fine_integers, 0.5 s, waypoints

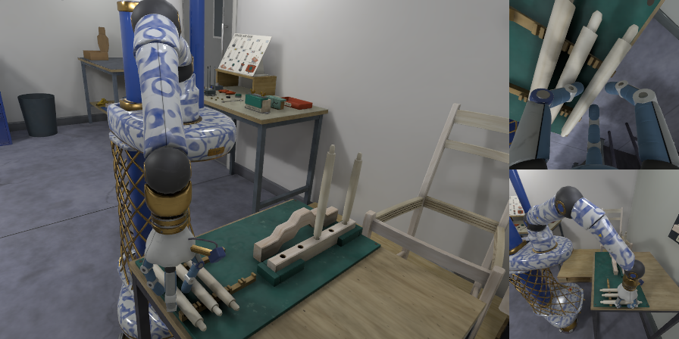R 549 -286 27, 0 0 -100, -1 -100 0, 38, tips 0 -27 147, 24 14 147, -24 14 147. Base. Camera 991 -510 493, -67 63 -39, 66 75 7
54929,-28603,2744,31415,-119,46,3835,0,-2678,14656,2364,1380,14660,-2372,1365,14666,0,0,0

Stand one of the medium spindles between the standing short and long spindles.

54979,-28606,2719,31419,-126,91,2224,0,-2185,14559,1788,1036,14462,-1795,1019,14467,8,-15,-2
